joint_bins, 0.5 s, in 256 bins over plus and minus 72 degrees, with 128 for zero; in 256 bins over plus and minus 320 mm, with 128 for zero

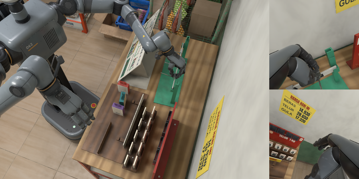R joints 86 65 -35 83 -107 101 -148, 587 -186 523, 0 0 -100, 100 0 0, 96, tips 17 -13 122, 29 106 123, 6 107 125, -18 107 121. L joints 44 63 -39 90 52 -60 62, 710 334 212, 11 -25 -96, -93 -38 -1, 7, tips 17 -34 124, 24 -57 126, 6 -57 124, -13 -42 57. Torso joints 682. Camera 971 -327 1323, -30 37 -88, 79 61 -2

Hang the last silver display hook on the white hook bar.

128 128 128 128 128 128 128 255 128 128 128 128 128 128 128 128 128 128 128 128 128 126 127 126 127 130 127 0 128 128 128 128 128 128 128 128 128 128 128 128 128
